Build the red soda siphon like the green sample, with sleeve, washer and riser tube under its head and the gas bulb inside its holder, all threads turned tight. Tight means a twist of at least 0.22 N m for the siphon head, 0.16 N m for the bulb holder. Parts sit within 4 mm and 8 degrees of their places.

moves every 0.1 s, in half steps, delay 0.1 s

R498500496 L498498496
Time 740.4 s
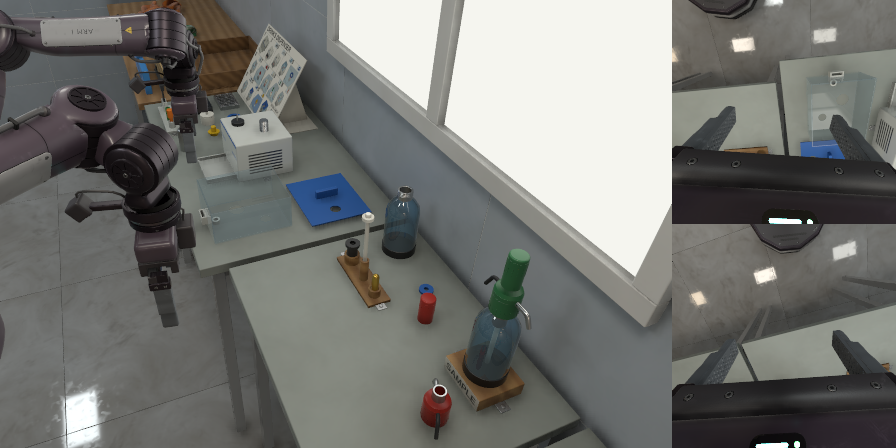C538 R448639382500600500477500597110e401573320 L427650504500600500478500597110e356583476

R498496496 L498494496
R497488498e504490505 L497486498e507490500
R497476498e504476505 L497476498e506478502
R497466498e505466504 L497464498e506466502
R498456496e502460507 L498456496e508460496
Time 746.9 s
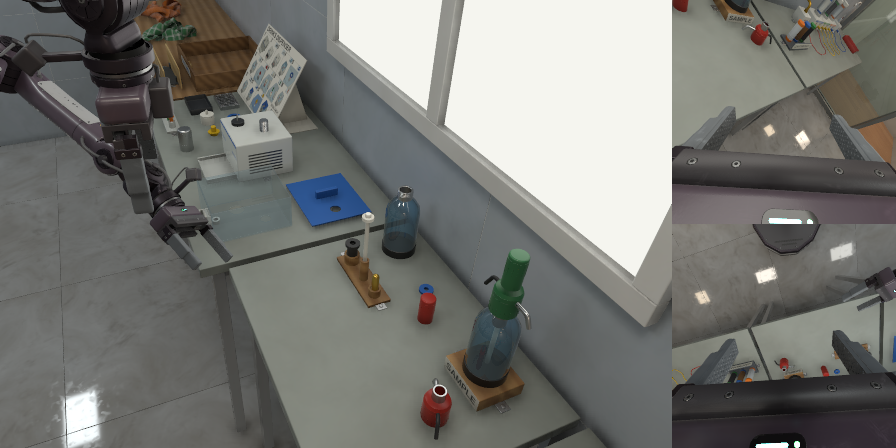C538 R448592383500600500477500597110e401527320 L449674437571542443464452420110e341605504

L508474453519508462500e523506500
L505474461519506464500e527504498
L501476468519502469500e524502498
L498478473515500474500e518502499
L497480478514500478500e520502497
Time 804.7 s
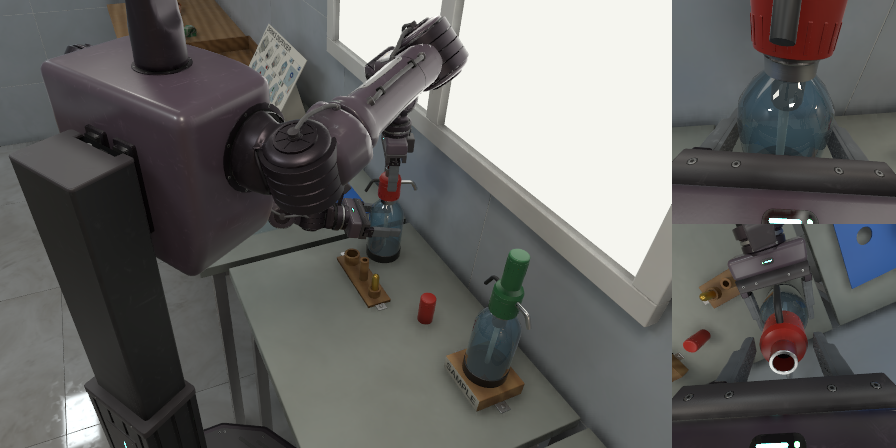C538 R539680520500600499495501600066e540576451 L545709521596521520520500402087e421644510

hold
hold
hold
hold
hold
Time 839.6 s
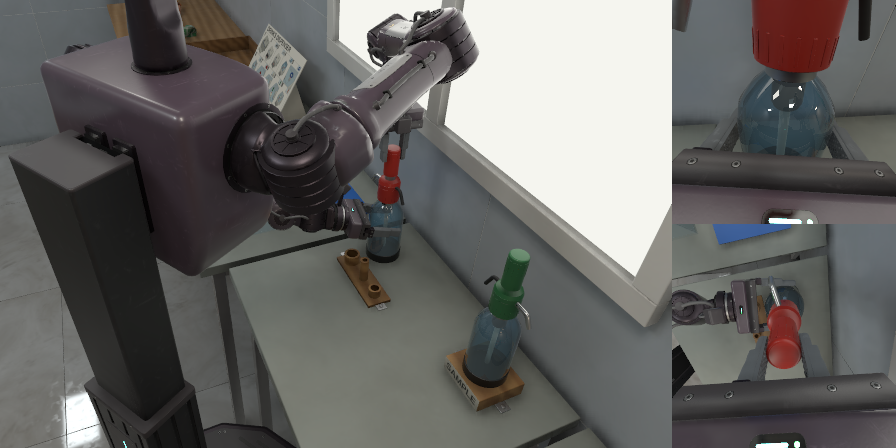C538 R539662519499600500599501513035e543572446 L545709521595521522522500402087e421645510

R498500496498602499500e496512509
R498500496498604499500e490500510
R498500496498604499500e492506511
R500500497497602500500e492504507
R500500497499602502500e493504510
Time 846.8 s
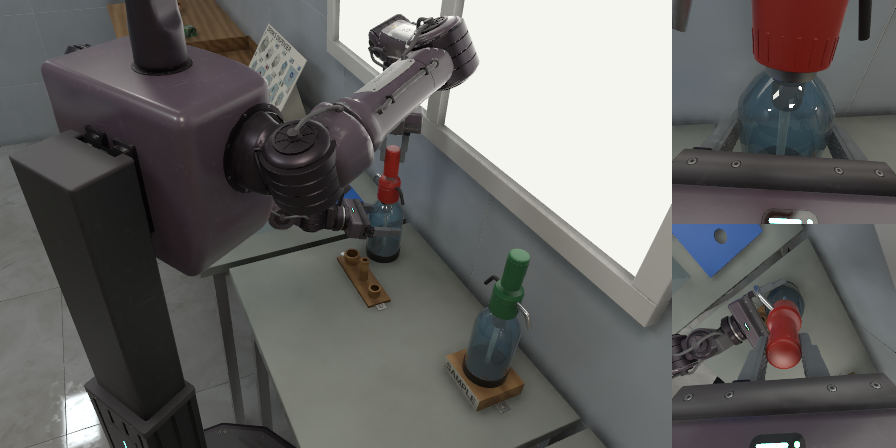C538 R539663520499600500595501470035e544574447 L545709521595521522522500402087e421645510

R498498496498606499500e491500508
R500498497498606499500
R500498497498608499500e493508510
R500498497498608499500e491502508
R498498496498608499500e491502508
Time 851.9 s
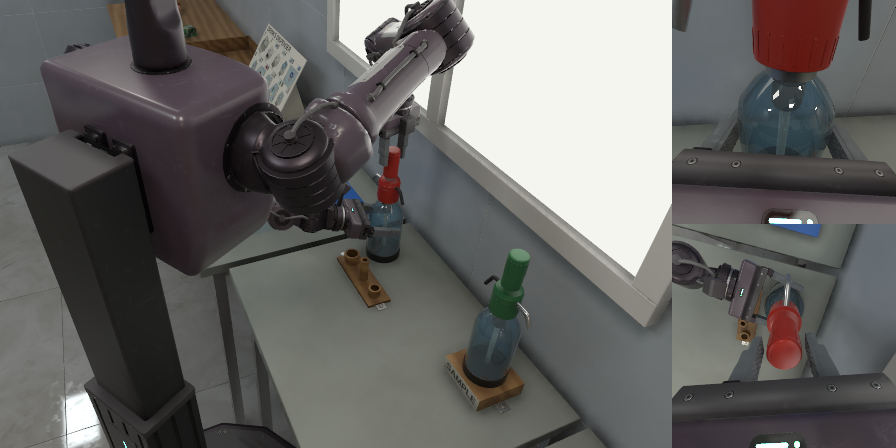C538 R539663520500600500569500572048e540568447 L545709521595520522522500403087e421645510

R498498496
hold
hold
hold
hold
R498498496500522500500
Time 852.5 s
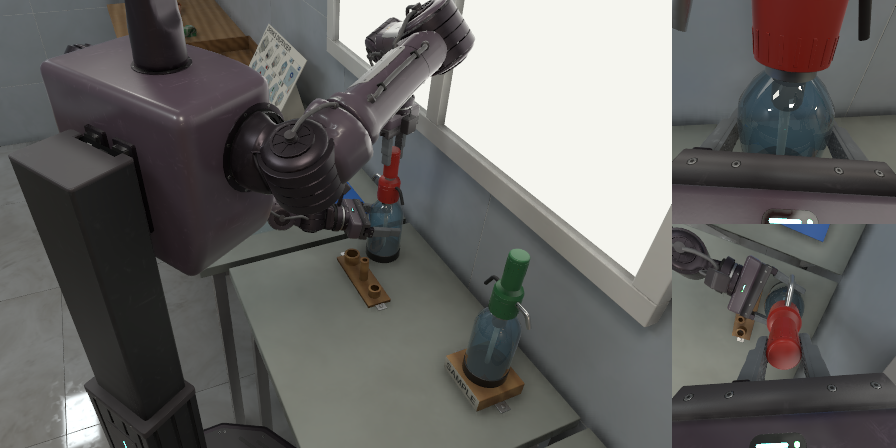C538 R539664520500600500568500574035e540568447 L544709521595520522522500402087e421645510

R498498496500548500500
R498498496500576500500
R497498498500596500500
R498498496500604500500
R498498496500606500500e501522508
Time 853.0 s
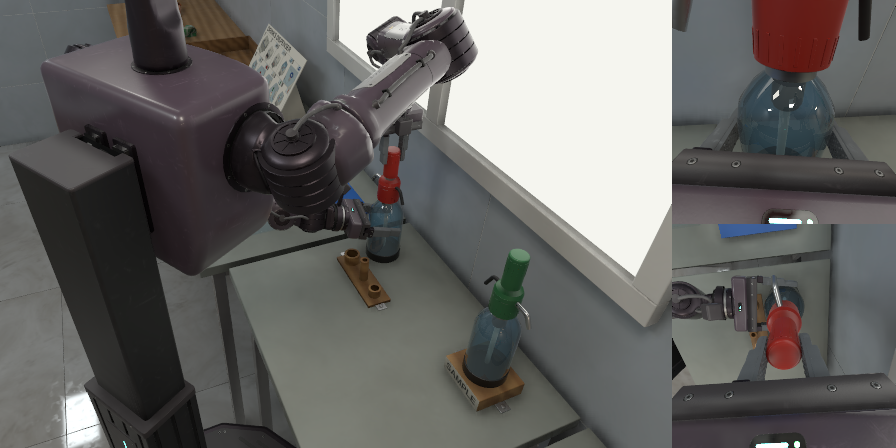C538 R539664520500600500598500520035e544573447 L545709521595520522522500402087e421645510

R498498496500606500500e497516510
R498498496498608499500e493506510
R500498497499608502500e493504510
R498498496499606502500e493504510
R498498496498606499500e490504510
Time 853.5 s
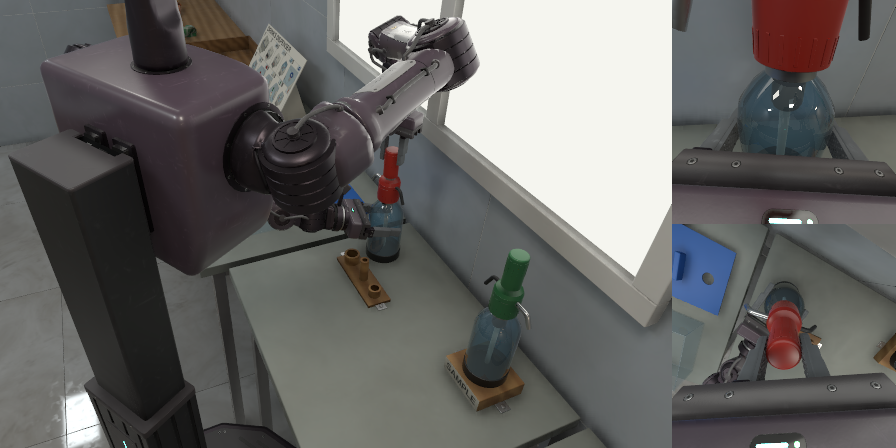C538 R539664520499600500569501427035e544574447 L545709521595521522522500403087e421645510

R498498496498608499500e493508510
R498498496499608502500e493506510
R498498496499606502500e491500508
R496498495499606502500e493504510
R498498496499608502500e493504510
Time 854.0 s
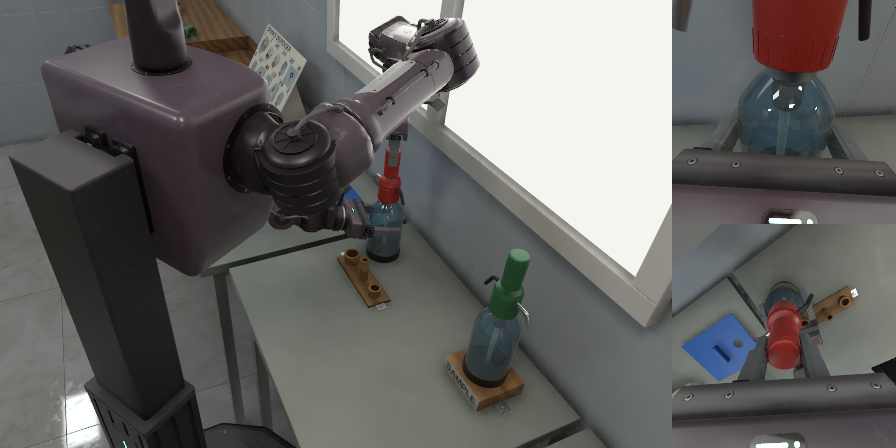C538 R539664520500600501475501403035e544574447 L545709521595521522522500403087e421645510

R498498496499608502500e493506510
R497498498499606502500e493506510
R497498498499606502500e494506508
R496498495499608502500e496510509
R496498495499608502500e495506506
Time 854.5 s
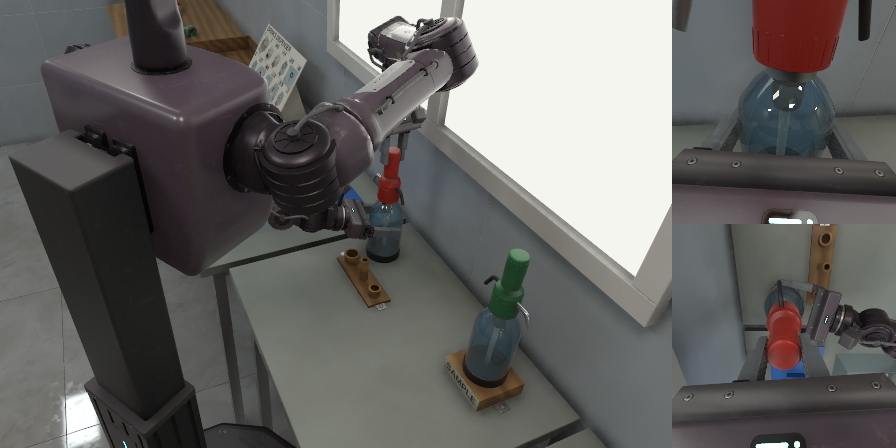C538 R539664520500600500405500470035e544575447 L545709521595521522522500402087e421645510

R498498496499606502500e494500505
R496498495499606502500e495504506
R496498495500604500500
R498498496500584500500
R498498496500562503513
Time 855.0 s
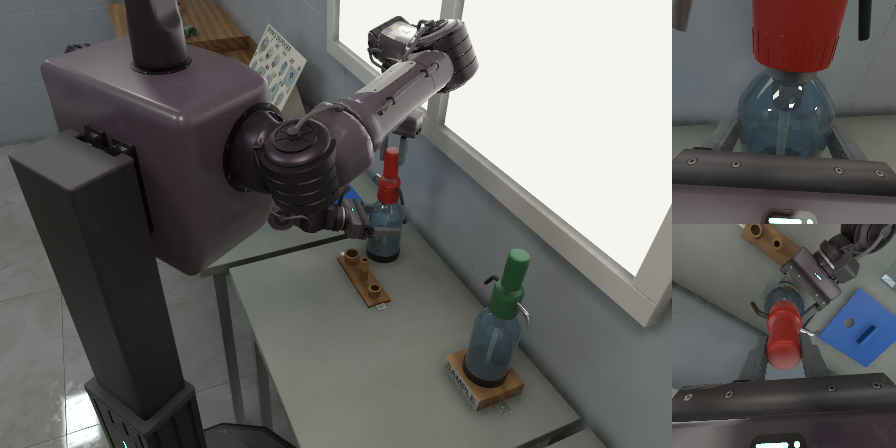C538 R539664520500600500422500562035e545577447 L544709521596520522522500402087e421645510

R498498496500534503500
R497498498500510500500
hold
hold
hold
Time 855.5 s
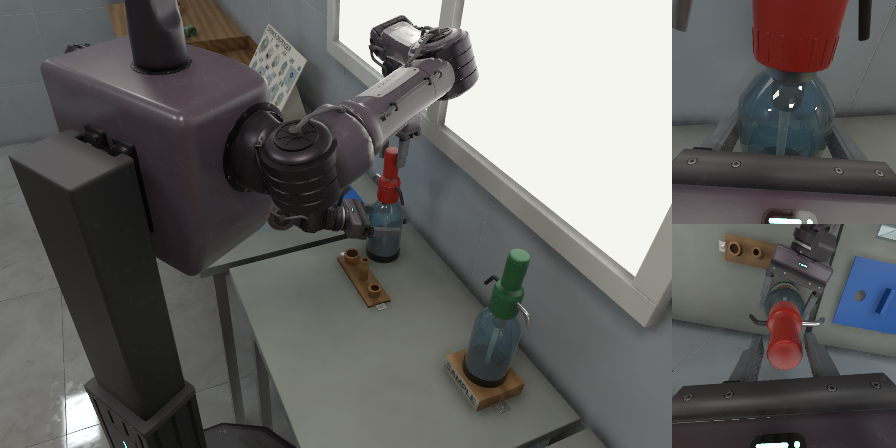C538 R539664520500600500436500577048e545578447 L544709521595520522522500403087e421645510

R498498496
hold
hold
R497498498500476500500e491492506
R497498498500448500500
R498498496500418500500
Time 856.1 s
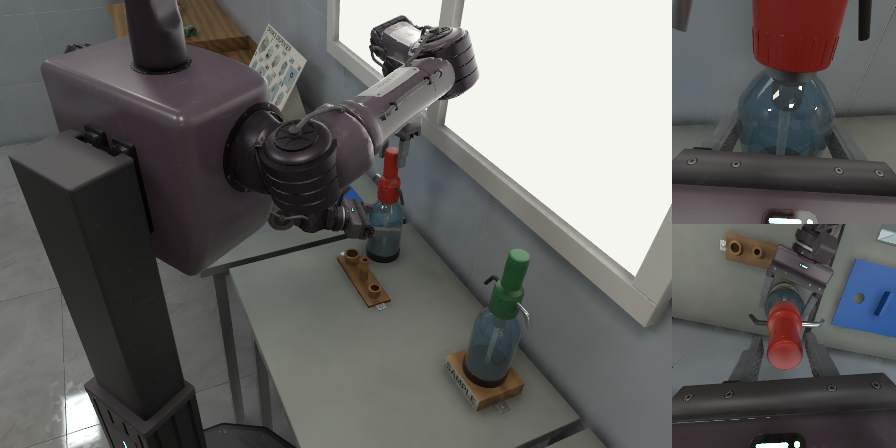C538 R539664520500600500427500568048e544576447 L544709521595520522522500403087e421645510

R500498497502396501500
R498498496502386501500e482474507
R498500496501384498500
R497498498501384498500
R497498498500384500500e487492508
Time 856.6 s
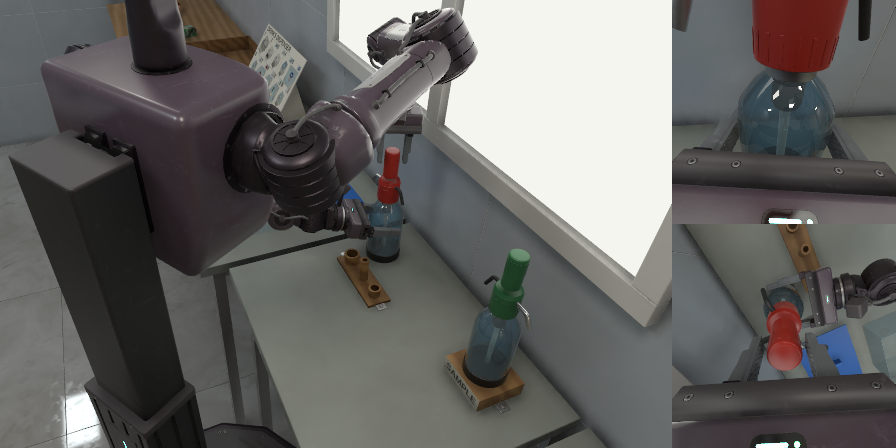C538 R539664520500600500403500475048e541569447 L544709521595520522522500403087e421645510

R500498497500382500500e492500507
R500498497500384500500e495506506
R498498496500384500500e498510506
R498498496502384501500
R498498496502384501500e495502506
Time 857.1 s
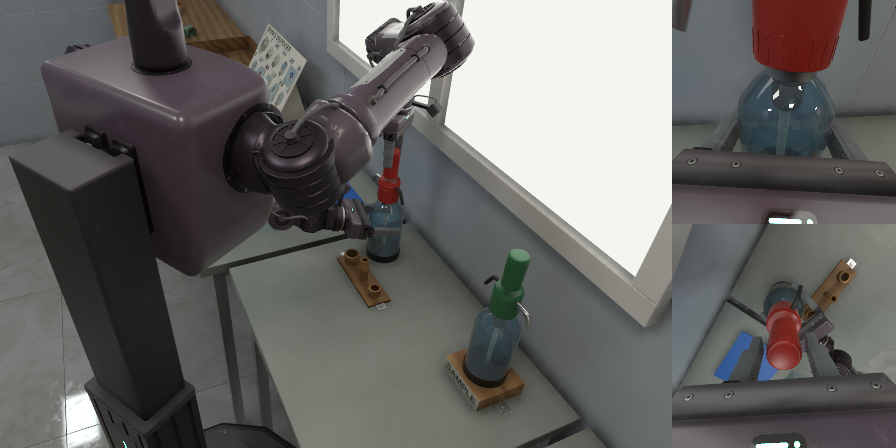C538 R539664520499600500478500402048e541568447 L544709521595520522522500403087e421645510

R497498498501382498500e497510508
R500500497501384498500
R498498499502384501500e495504506
R497498498502384501500e498508506
R498498496501384498500e498508506
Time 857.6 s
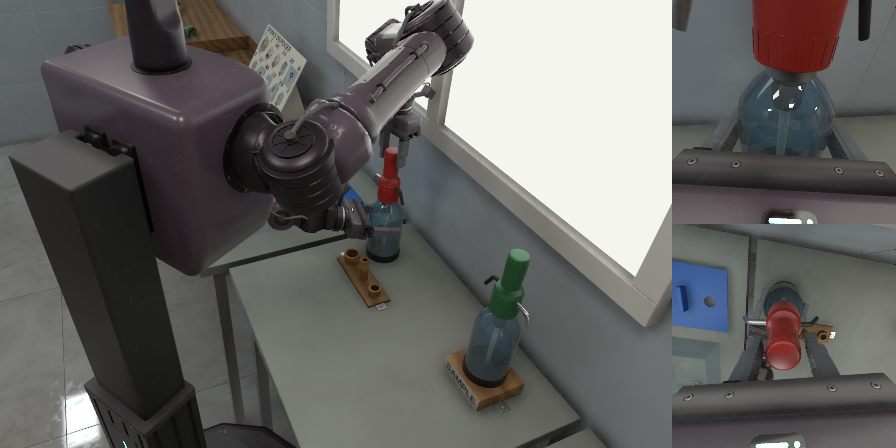C538 R539664520499600500577501437048e541569447 L544709521595520522522500403087e421645510

R498498496501384498500e495504506
R498498496500382500500e495506506
R498498496500382500500e494504508
R498498496500388500500e495504506
R498498499502408501500
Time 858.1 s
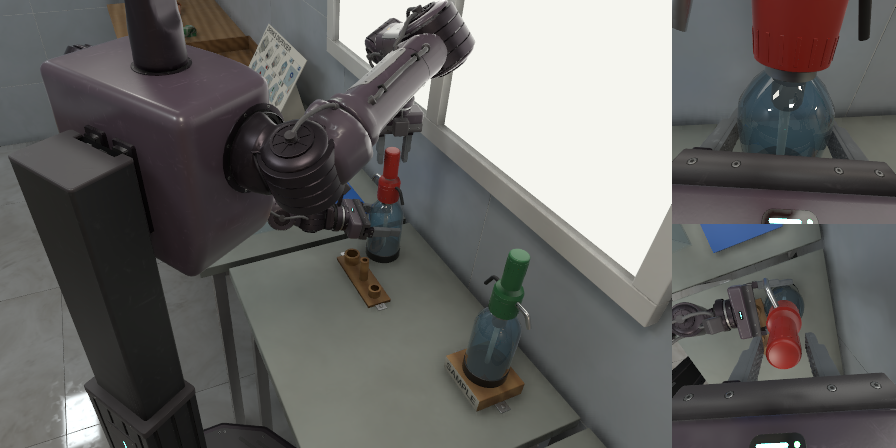C538 R539664520500600500592500540048e541568447 L544709521595520522522500403087e421645510

R500500497502434501476e497508508
R498498496500464500500
R498498496
hold
hold
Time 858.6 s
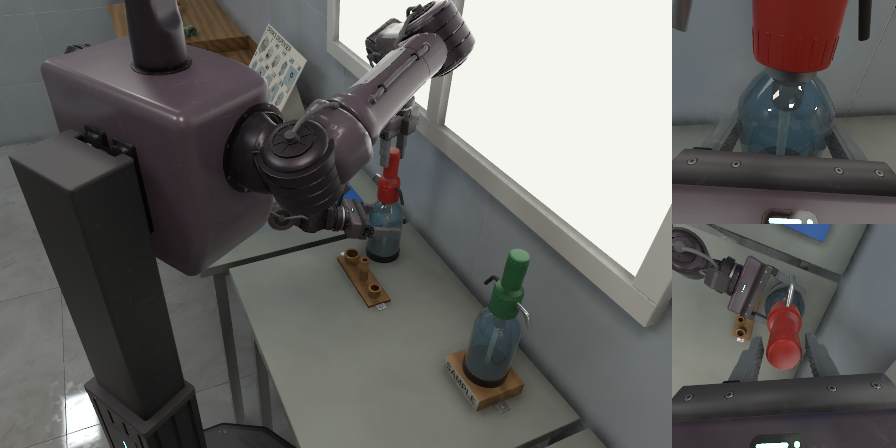C538 R539664520499600500567501574044e541568447 L544709521595520522522500403087e421645510

hold
hold
hold
R498498496500522500500
R498498496500548500500
R498500496500576500500
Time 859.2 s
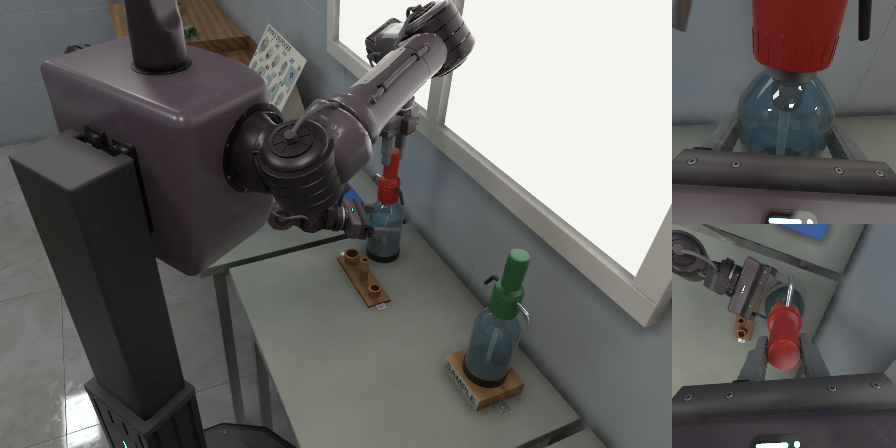C538 R539664520499600500576501566035e542570447 L544709521595520522522500402087e421645510

R498500496500596500500
R498500496500604500500
R498500496498608499500e498520509
R498500496498608499500e493512512
R498500496498606499500e493506510
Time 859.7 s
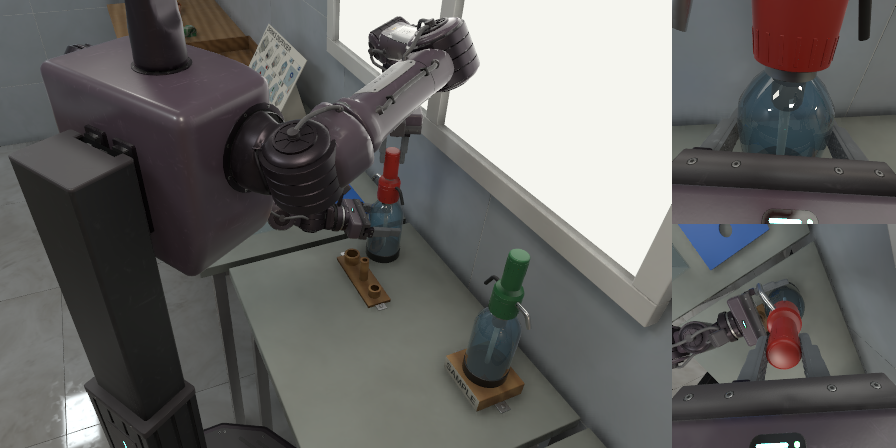C538 R539664520500600500598501479035e544574447 L544709521595520522522500403087e421645510

R500500497497606500500e491504508
R498500496497606500500e491504508
R498500496497606500500e491502508
R498500496497608500500
R498500496497608500500e493508510
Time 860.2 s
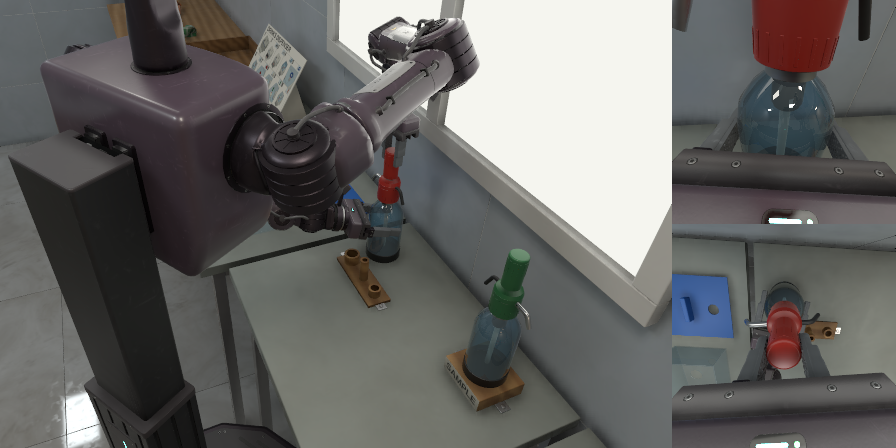C538 R539664520500600501535501406035e544575447 L545709521595520522522500403087e421645510

R498500496499606502500e492500507
R496500495499606502500e492500507
R496500495499608502500e493506510
R498500496499608502500e493506510
R498500496499608502500e494506508
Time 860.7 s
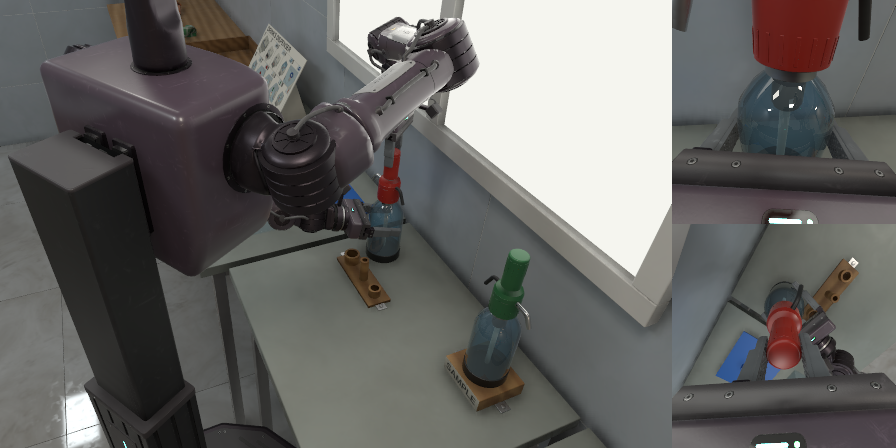C538 R539664520500600501439501421035e544574447 L545709521595520522522500403087e421645510

R498500496499606502500e494506508
R498500496499606502500e496512509
R498500496499608502500e495506506
R498500496500608503500e495504506
R496500495500606503500e498508506
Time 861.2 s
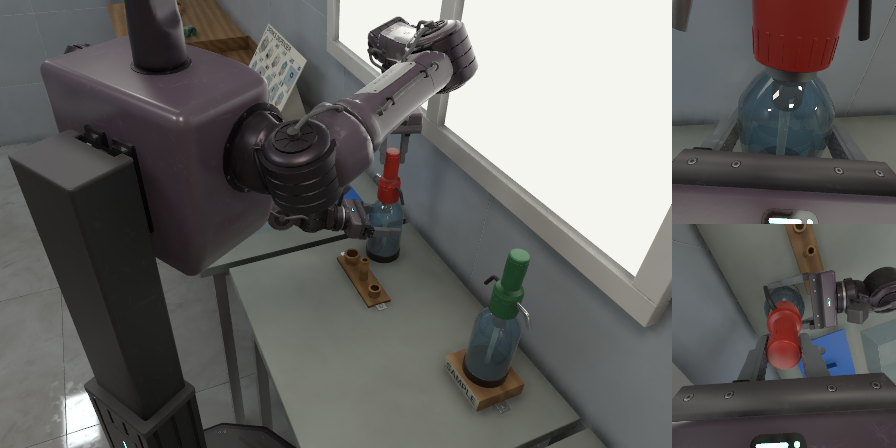C538 R539665520500600500401500510035e544575447 L545709521595521522522500403087e421645510

R497500498500604500500
R497500498500586503500
R498498496500564503500
R496500495500536500500
R496500495500514500500
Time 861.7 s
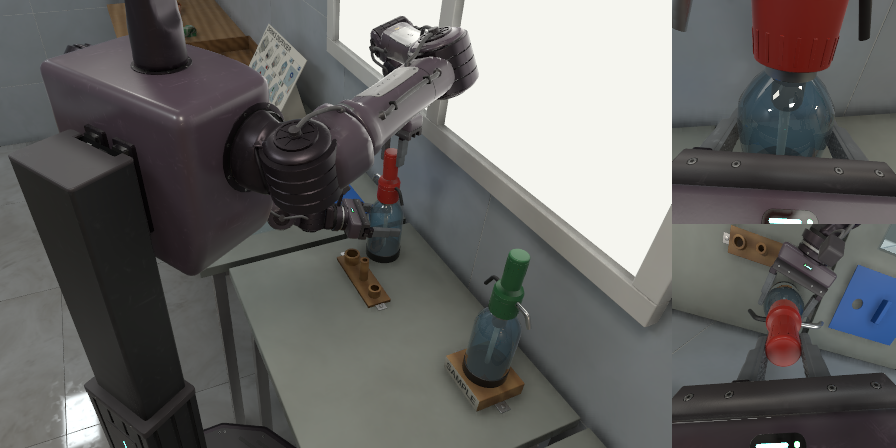C538 R539665520500600500434500575035e545578447 L544709521596520520521500402087e421645510

hold
hold
L497496498500498500500
hold
hold
hold
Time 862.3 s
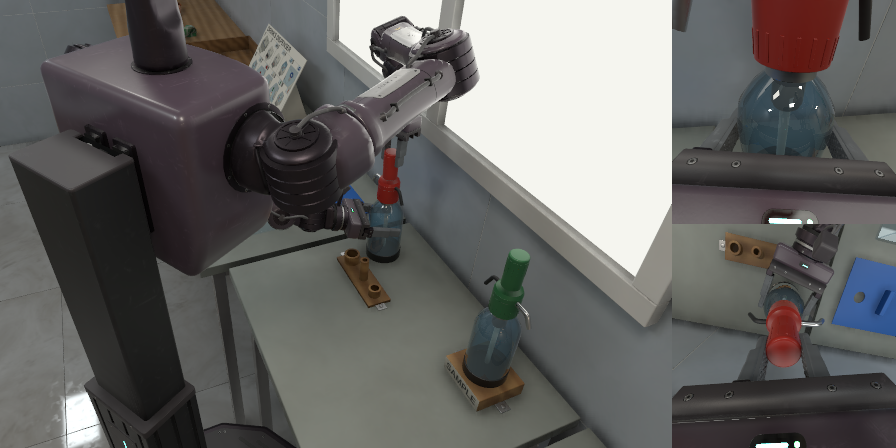C538 R539665520500600500435500576034e545578447 L545709520596520520520500402087e421644510

R497500498500502500512 L498498499500498500523
hold
hold
hold
hold
hold
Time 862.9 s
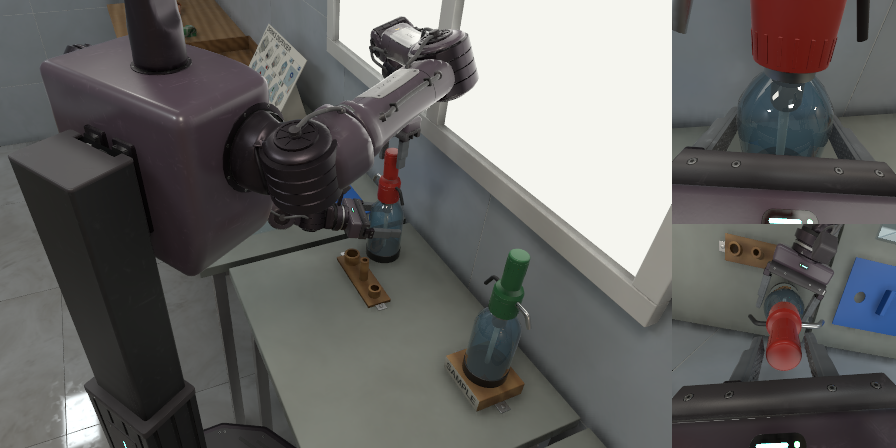C538 R539665520500600500436500577046e545578447 L545708521596520520520500402110e421645510

R498492496 L494498498
R498478496e492480501 L484496498
R498458496e486466502 L471494495499498502500
R494434495e481450498 L456490492
R485424486500500500512e484444491 L443486489
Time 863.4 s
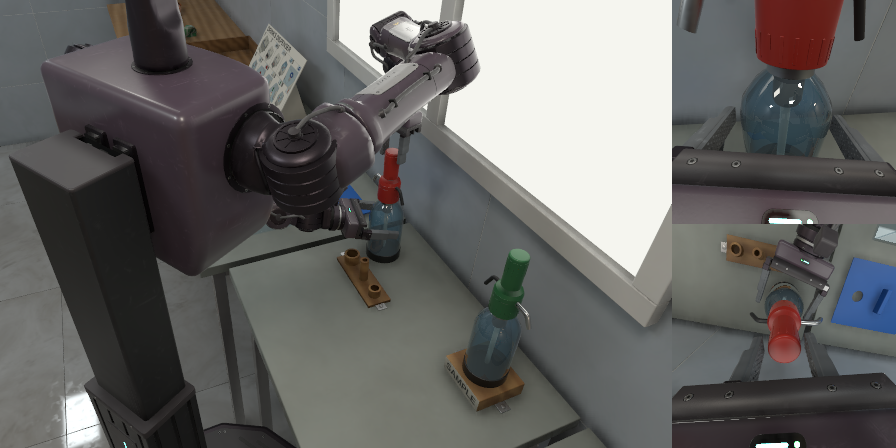C538 R539659519500600500436500577046e543571446 L541708520596521521521500402110e416643513

R469434469e494446478 L431482485
R461456458500502500517e503460472 L429484484
R468472463 L438486486
R480484477 L453488489
L468492493
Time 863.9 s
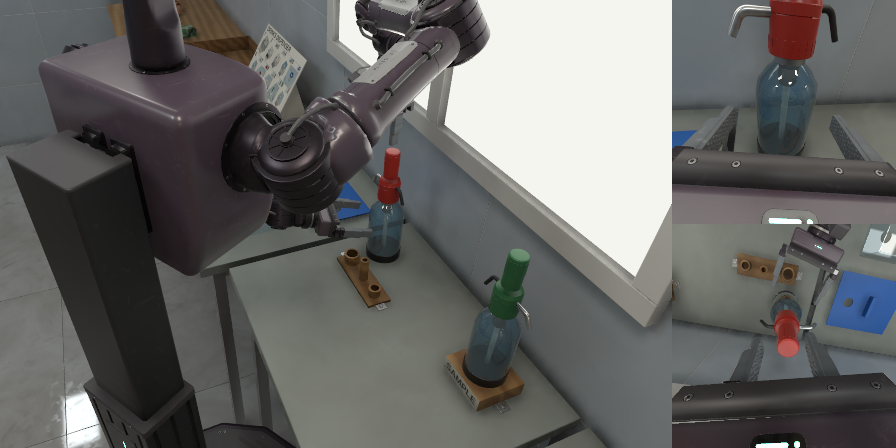C538 R532645512500600500437500577062e545561439 L523704517596521521522500402110e402640518

R500500497 L481496496
R500500497 L491498498
hold
hold
hold
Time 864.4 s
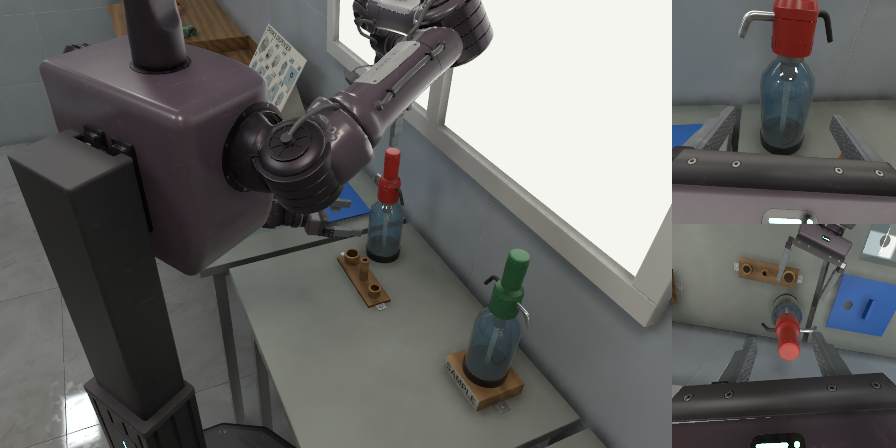C538 R531645512500600500437500577063e545561439 L520703516596521521521500402110e400639519

hold
hold
R500500497 L502498497
L502498497
hold
hold
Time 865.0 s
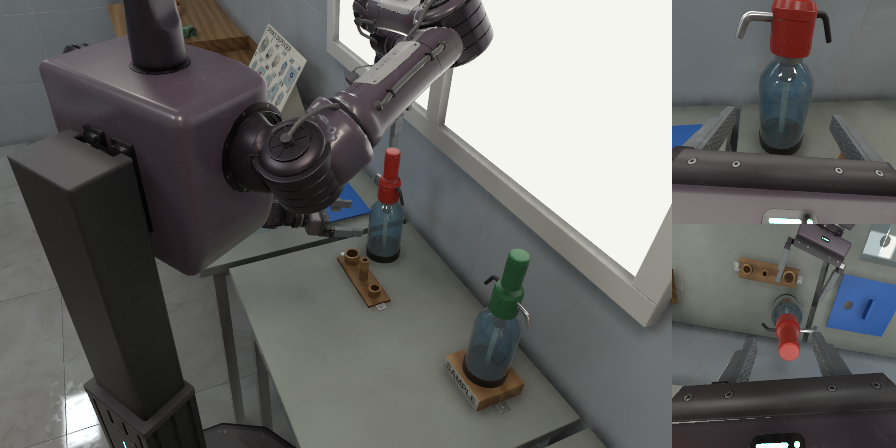C538 R531645511500600500437500577063e545561439 L520703516596521521521500402110e400639518

R500498497
hold
hold
hold
hold
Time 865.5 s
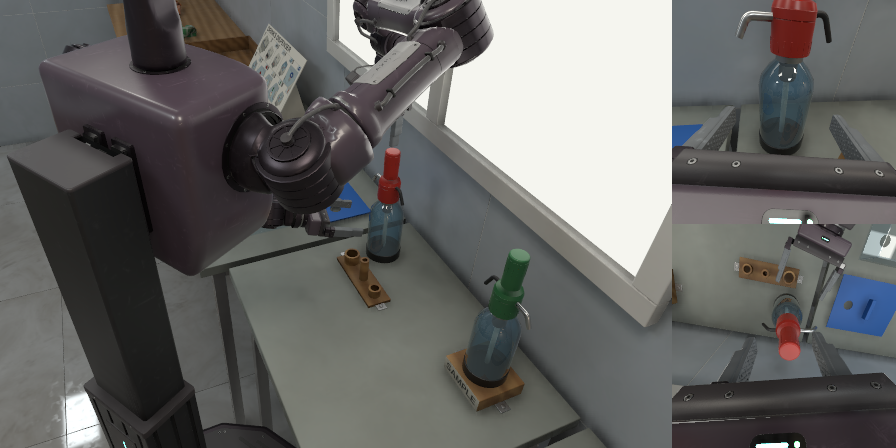C538 R531645511500600500437500577063e545561439 L520703516596521521521500402110e400639518

hold
hold
hold
hold
hold
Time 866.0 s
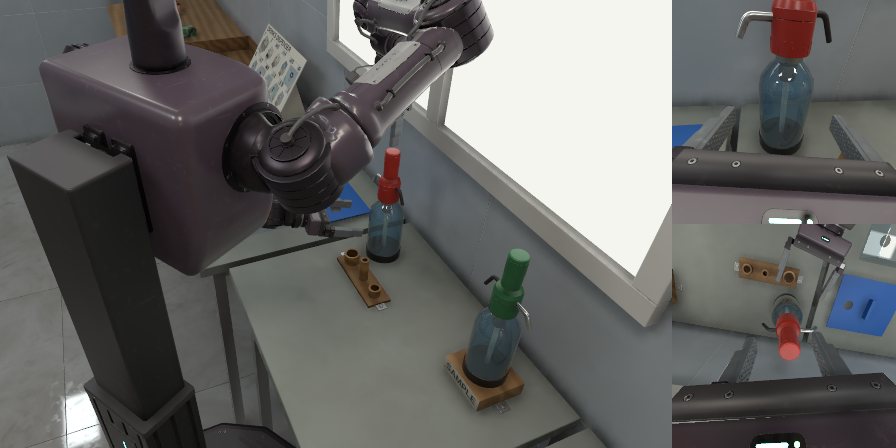C538 R531645511500600500437500577063e545561439 L520703516596521521521500402110e400639518

done
